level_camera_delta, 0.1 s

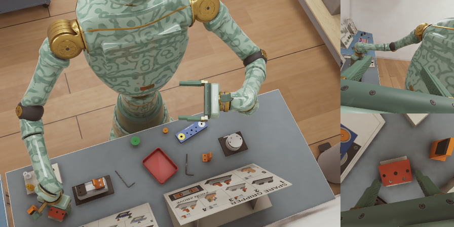R -373 1387 175, -7 98 -20, -96 -1 29, 79. L 94 989 473, -100 7 3, 3 -9 100, 110. Base. Camera 2288, 5 92 39, 100 -5 0

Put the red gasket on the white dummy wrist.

R500500500500500500496 B500500500
